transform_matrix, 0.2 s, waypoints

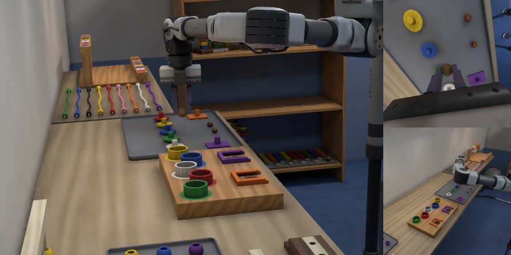R 697 -136 85, 0 0 -100, -99 17 0, 25. Base. Camera 920 1574 481, -14 -96 -25, -99 15 -5
matrix: -0.167 -0.986 0.004 0.697 -0.986 0.167 0.002 -0.136 -0.002 -0.004 -1.000 0.085; gripper: 0.025
base: 0.000 0.000 0.000

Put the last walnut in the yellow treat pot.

matrix: -0.133 -0.991 0.001 0.707 -0.991 0.133 0.006 -0.082 -0.006 0.000 -1.000 0.091; gripper: 0.019
